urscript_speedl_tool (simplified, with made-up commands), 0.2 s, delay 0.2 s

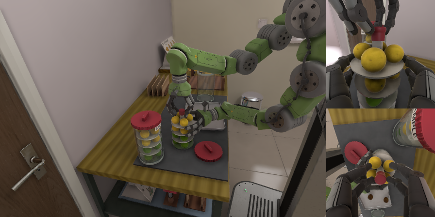R 45 426 703, 0 100 0, -94 0 34, 38, tips 18 -27 147, 18 27 147, -18 21 144, -18 -22 144. L 50 505 725, -95 3 -31, -31 0 95, 100, tips 19 51 147, 18 -65 145, -18 -71 147, -18 71 147. Base. Camera 632, -4 50 87, 100 8 0

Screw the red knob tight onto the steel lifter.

right: speedl(in_tool([-0.005, -0.028, -0.001, 0.00, -0.01, -1.41]), a=5)
right: rq_move(177)
right: set_thumb([0.000, 0.000, 0.000])
right: set_index([0.000, 0.000, 0.000])
right: set_middle([0.000, 0.009, 0.005])
right: set_ring([0.000, -0.006, 0.000])
left: speedl(in_tool([0.000, 0.000, 0.000, 0.00, 0.00, 0.00]), a=5)
left: rq_move(84)
left: set_thumb([0.000, 0.000, 0.000])
left: set_index([0.000, 0.000, 0.000])
left: set_middle([0.000, 0.000, 0.000])
left: set_ring([0.000, 0.000, 0.000])
set_base([0.000, 0.000, 0.00])
